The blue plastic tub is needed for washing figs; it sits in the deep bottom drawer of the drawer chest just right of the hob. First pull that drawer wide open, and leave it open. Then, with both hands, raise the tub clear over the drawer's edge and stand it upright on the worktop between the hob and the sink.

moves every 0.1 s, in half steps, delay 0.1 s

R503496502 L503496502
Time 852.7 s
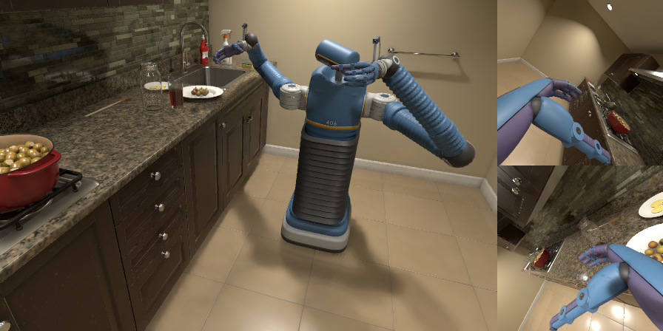C528 R475572674498513401404527506116t515473639i523611642m506611642r489611637e521613833 L579559528401506488488501599116t515527639i523389642m506389642r489389637e717640550

R503490502 L503490502
R504478505e499480504 L505474506499500502500e499484504
R504462508499500502500e501460508 L506456509e503466510
R505440516496500502500e503448512 L506440509497500500500e503450512
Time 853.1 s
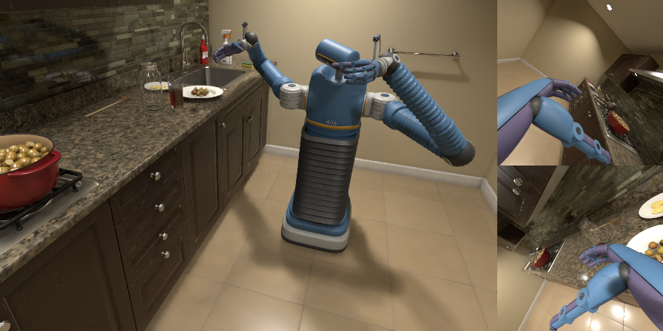C528 R475570674498513401404527506116t515473639i523611642m506611642r489611637e521612833 L579555529401506488488501599116t515527639i523389642m506389642r489389637e717639550

R510424527493500502500e504456515 L504440505e500448513
R512424531493500502500e502468514 L502448501e502452511
R510436527493500502500e502474514 L503458500e503458512
R511438526493500502500e502476514 L504460498e506460512
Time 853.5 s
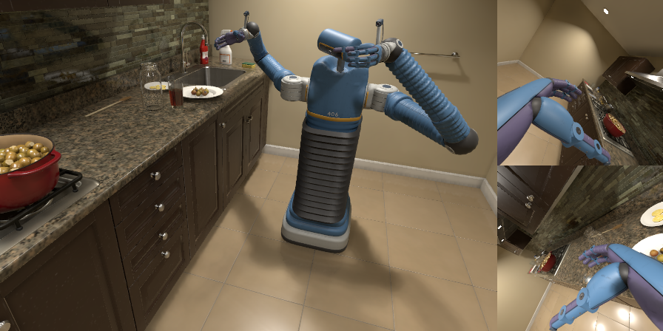C528 R477555680498508400403525504116t515473639i523611642m506611642r489611637e522604836 L580543530401506488489502599116t515527639i523389642m506389642r489389637e717627552

R509442524493500502500e500476513 L504460498e504462511
R510440527494500501500e500476513 L503458500e503460512
R510440527494500501500e500474513 L502458501e503460512
R511436528493500502500e502472514 L503458500e503458512
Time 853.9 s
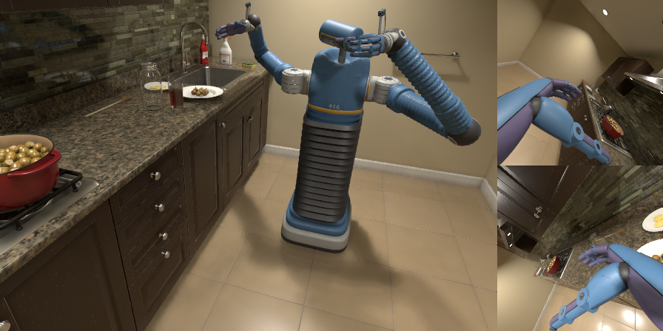C528 R478542685498504400403525503116t515473639i523611642m506611642r489611637e523599839 L580535529401506488488502599116t515527639i523389642m506389642r489389637e718618555

R511440526493500502500e503472512 L502462497e503460512
R510450520e502474511 L502470497503500500500e504466511
R506468512497500500500e501480508 L501484496e503480510
R504486505 L501496496
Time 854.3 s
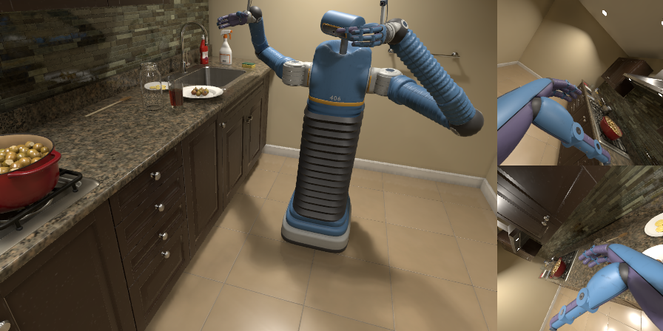C528 R480531689498500400403524502116t515473639i523611642m506611642r489611637e523593842 L579528529401506488489501599116t515527639i523389642m506389642r489389637e719610557

hold
L503500500
hold
hold
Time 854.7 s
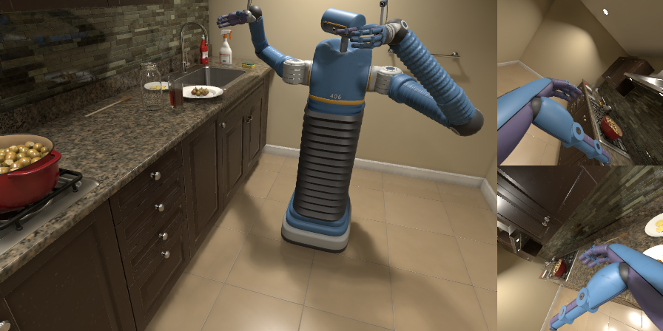C528 R479531689498500400403524502116t515473639i523611642m506611642r489611637e524592842 L579529528401507489489501599116t515527639i523389642m506389642r489389637e719609558

R462514497500488500500t500501500i500499500m500499500r500499500e429564475 L531518481509510502500
R422534484501476498500t500504502i500496500m500496500r500496500e395590457 L555544456520522503500
R407548458503466500500t500507503i500492500m500492500r500492500e406562455 L570560442525526506500
R418548442505466504500t500509502i500490500m500490500r500490500 L572560446524528511500
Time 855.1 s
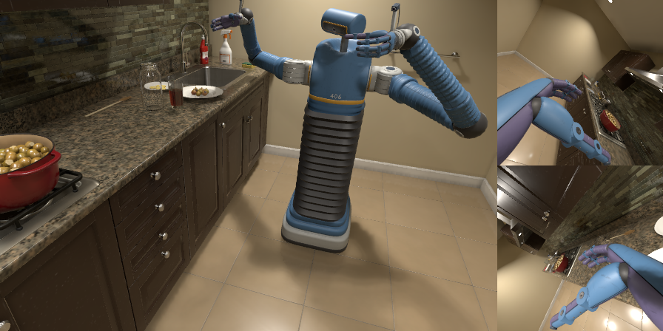C528 R469536687509500400403524491116t515476640i523608642m506608642r489609637e512603838 L586535523400506499498491600116t515527639i523389642m506389642r489388637e725613560

R437544424507464508500t500510501i500490500m500489500r500489500 L584558450524526515500
R452540410506464512500t500509503i500490500m500489500r500489500 L586560454525524516500
R463534398506466515500t500512500i500489500m500489500r500489500e391508422 L585560459524522518500
R474528394507468518500t500511500i500489500m500489500r500490500e393500413 L583562462523520522500
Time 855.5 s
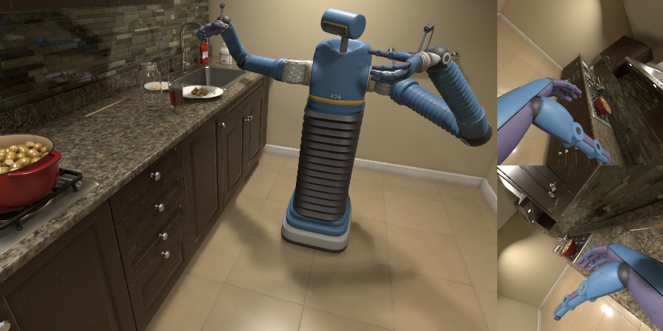C528 R457546670536506407408519466092t515487643i523595642m506594642r490595637e492609827 L602548513402495517518474595116t515527639i523389642m506389642r489388637e739625568

R485520389507470520500t500510498i500489500m500489500r500490500e396490408 L582564466525518523500
R495516386508474523500i500489500m500489500r500489500e403482403 L579566471525518523500
R502512387507476525500i500495500m500495500r500495500e411476402 L578564476524516525500
R503512388507476528500t500506499i500495500m500495500r500495500e417472396 L574570478525514526500
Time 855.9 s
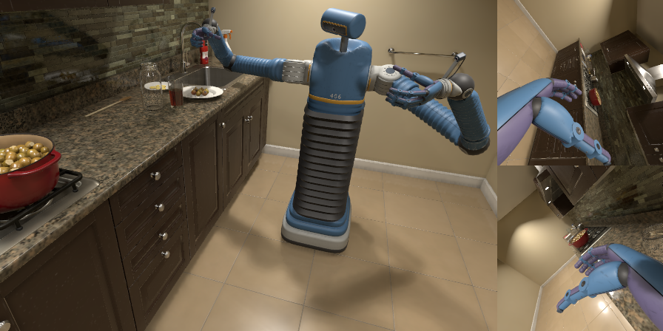C528 R455552647553518417415508448068t515497643i523580642m506580642r490581637e470607808 L618561506407475527535462586116t515527639i523389642m506389642r489388637e748639577

R505506386509478529500r500497500e421472392 L569566481524512528500
R506506385509482529500t500505501e426474385 L562566486524512528500
R506508385507484530500 L559568491525512526500
R506506388509486532500t500502501i500498500m500499500 L556564494525510526500
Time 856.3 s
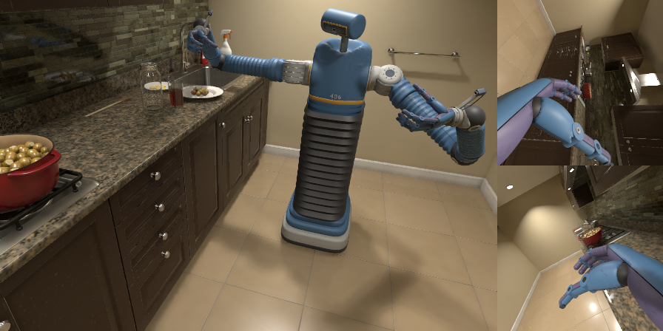C528 R455556623560535428424495435059t515503643i523577642m506577642r490578637e453602785 L632575502416453527550455574116t515527639i523389642m506389642r489388637e750657586

R505512389509490532500t500506501i500495499m500498499 L550564497525508526500
R505512389509492534500t500501500i500500499m501500500 L544560498526508529500
R502514390509492534500t500503500i500499500m500499500 L537554500526506529500
R501518388509494534500t500498499i500503500m500501500 L532552501527506527500
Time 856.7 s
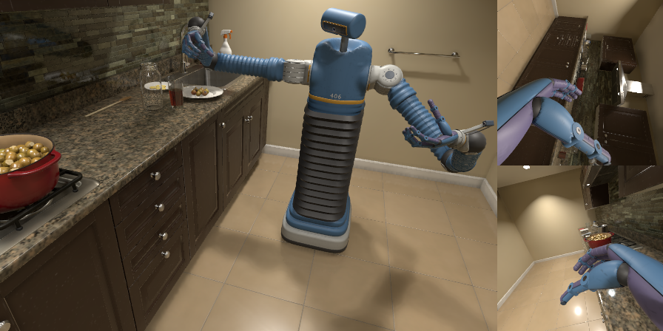C528 R455560599555554436433483428054t515507644i523575641m506576642r490578637e442596761 L643587500429433521563453562116t515527639i523389642m506389642r489388637e749672596

R497522390509496534500 L528544503525504526500
R494524394510498537500i500502500m500501500 L523540502525504526500
R491528394510500537500 L518534503528502526500
R490532396510502537500e492490390 L512528501528502526500
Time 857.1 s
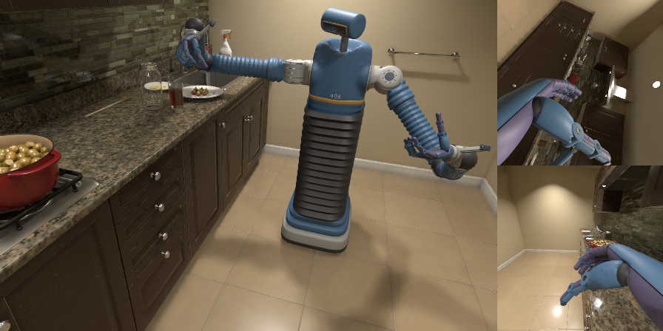C528 R452567576542571443441473424056t515506644i523577642m506577642r490578637e436594736 L649596500443418508573454551116t515527639i523389642m506389642r489388637e745684605

R489536397509502534500e497490396 L509522502528500526500
R487536400508502536500e502490400 L506518499528498526500
R487544400508502536500e506494398 L501514498529498524500
R485544402508504536500e510494403 L498506496531496523500
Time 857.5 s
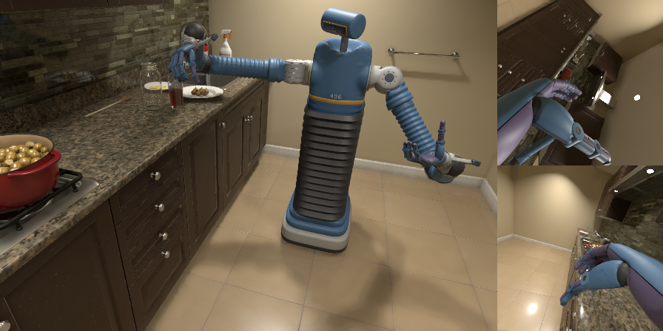C528 R448576554522583449449466421056t515506644i523577642m506577642r490578637e435592714 L651601498459410489580458542116t515527639i523389642m506389642r489388637e742692612

R484550404508504536500 L496504495532496521500
R485552406508504536500 L495500496532494521500
R485558409508504536500 L494498495532492521500
R485560409507504538500e522502414 L491496496532492521500
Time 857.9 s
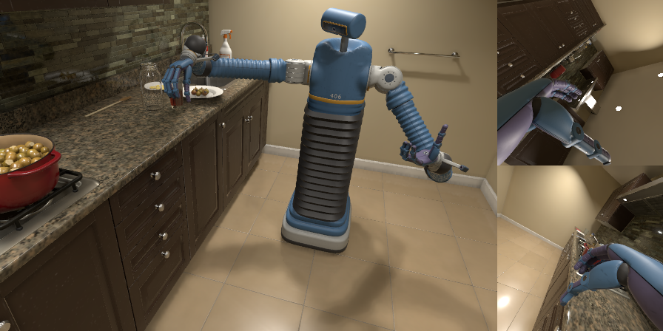C528 R443588534500589455457460419056t515506644i523577642m506577642r490578637e438592695 L650603496474410466585462536116t515527639i523389642m506389642r489388637e744693615

R486564412505504536500 L492494497531492518500
R488566416505506536500 L492494497532492517500
R488574419505506536500 L494494498534490515500
R488576419505506536500 L494494501534490515500
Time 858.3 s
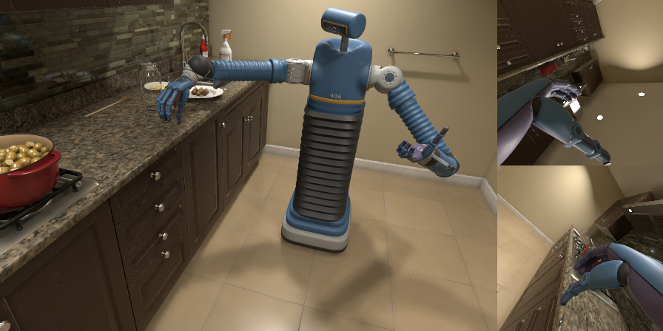C528 R438603515476589461466454418056t515506644i523577642m506577642r490578637e442593678 L649602493488418445588465533116t515527639i523389642m506389642r489388637e751686613

R489582424505506536500e534522421 L496494505534488515500
R491584428505506536500e537524420 L498496509535486513500
R492588434505506536500e539532424 L500498513533486512500
R494592438504506538500e542542427 L502498514532486511500
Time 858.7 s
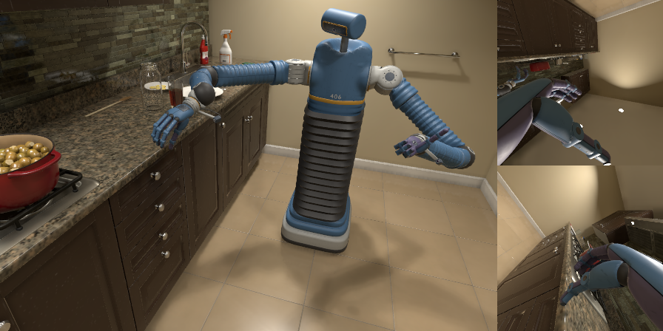C528 R434621499452582467475451416056t515506644i523577642m506577642r490578637e448597662 L649603493502433426588466533116t515527639i523389642m506389642r489388637e761671606

R496598445504506538500e545546429 L502498511521490505500
R497604450504506538500e548552429 L501494506509496502500
R501608458506506539500e550558433 Le501494496
R505614466506506539500e552564437
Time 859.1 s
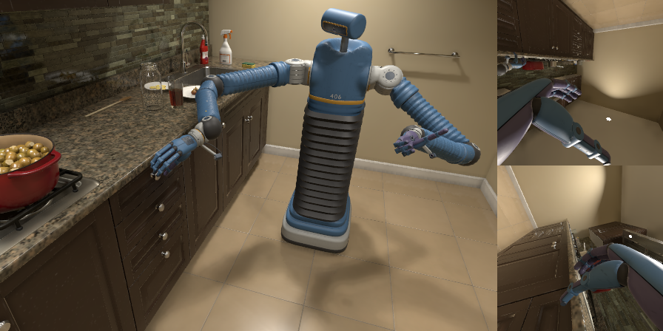C528 R432641488431567473485450415056t515506644i523577642m506577642r490578637e457605647 L649604494509443418587465534116t515527639i523389642m506389642r489388637e763665603

R509610474504504538500e553564442
R511614481504504538500e557568447
R516614489505504536500e559568451
R521612495507502535500e558568456
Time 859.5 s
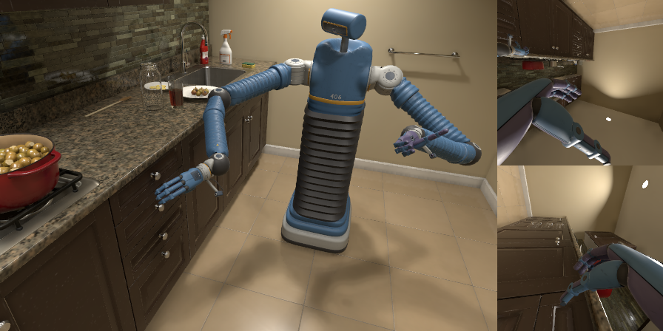C528 R433665482415547478495451413056t515506644i523577642m506577642r490578637e467618636 L649604494509443418587465534116t515527639i523389642m506389642r489388637e764664602

R514572501505500524500
R509526502500500510500
hold
R500496503
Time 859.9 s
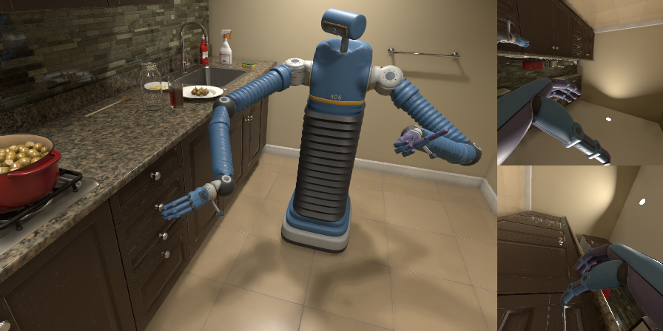C528 R435677482409535480501453412056t515506644i523577642m506577642r490578637e473627631 L649604494509443418587465534116t515527639i523389642m506389642r489388637e764664602

hold
hold
hold
L498494503
R498494506 L496492505
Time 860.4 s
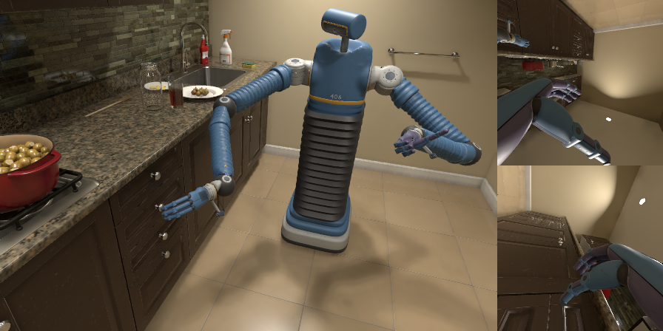C528 R435677482409535480501453412056t515506644i523577642m506577642r490578637e473627631 L649604494509443418587465534116t515527639i523389642m506389642r489388637e764664603

hold
hold
hold
R499500502e509516494 L500500503
R500514503e509550502 L500512503e497516498
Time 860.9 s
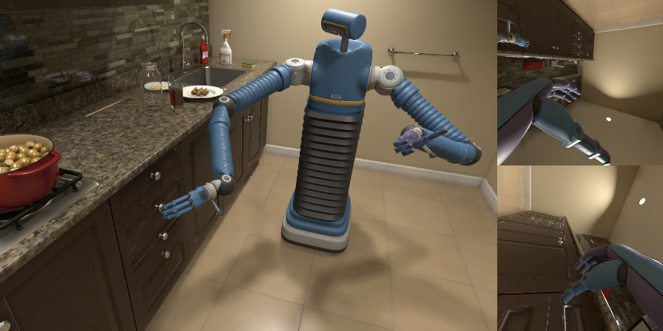C528 R435677482409535480501453412056t515506644i523577642m506577642r490578637e473627631 L649604494509443418588465534116t515527639i523389642m506389642r489388637e763664602

R500532503503500500500e507588508 L500526500e497530498
R500546503e506610509 L498540499e496546495
R499552502e507616508 L497548500501500498500e495556494
R498558503e510620507 L499556502e495562496
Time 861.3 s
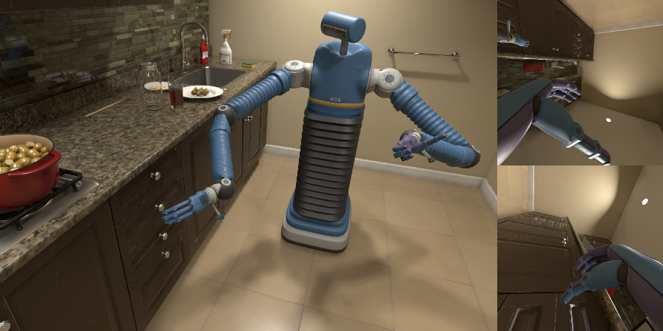C528 R435684482409537480501454411056t515506644i523577642m506577642r490578637e473641633 L649610494508443418587465533116t515527639i523389642m506389642r489388637e764669602

R498552503e511608506 L500552503500500500500e495560496
R499542504e509592502 L500544503e496556495
R500536503e508584499 L499538504e496552492
R500538503e507580498 L500536503e497550490
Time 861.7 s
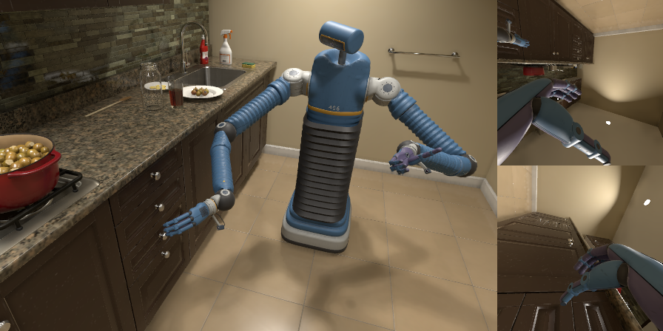C528 R435696482409536480501454411056t515506644i523577642m506577642r490578637e473663636 L649622494508444418587464533116t515527639i523389642m506389642r489388637e764681602

R500538500e507580498 L499538502e497550490
R500534500e507582498 L499538502e497550490
R499540502500500500500e510586497 L500538503e497554490
R500540503e511590498 L500538503e497554490
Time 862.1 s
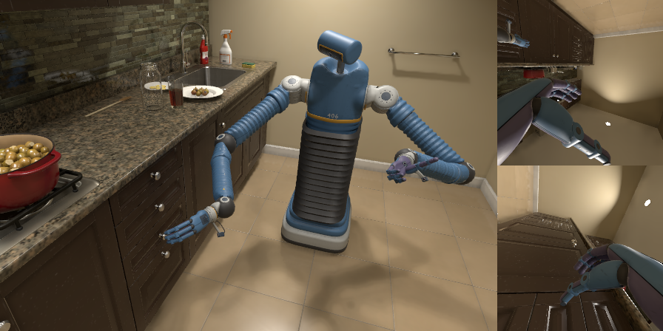C528 R435705482409536480501454411056t515506644i523577642m506577642r490578637e473680637 L649631494508444418587464533116t515527639i523389642m506389642r489388637e764691600

R500536503e512588497 L500536503e496554489
R499530502e514586495 L500530503e497550488
R500526500e518590493 L499530504e497550488
R500520500499500502500e520592493 L499524504e498546483
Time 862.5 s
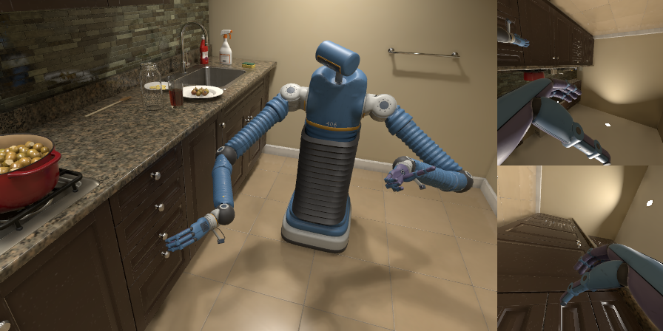C528 R435714482409537480501454411056t515506644i523577642m506577642r490578637e474698638 L649640494508444418587464533116t515527639i523389642m506389642r489388637e765701598

R500508500498500503500e520582493 L500510503497500500500e498538483
R497492500e523556492 L502494504
R499484502e520524493 L501488506
hold
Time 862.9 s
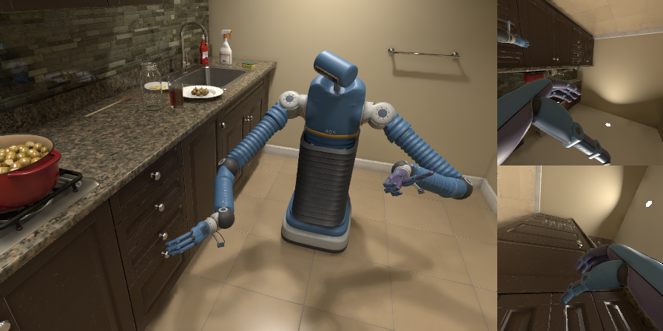C528 R435717482409536480501454411056t515506644i523577642m506577642r490578637e477714637 L649643494508443418587465533116t515527639i523389642m506389642r489388637e765708595

hold
R500510503500500500500
hold
R498514513501502498500
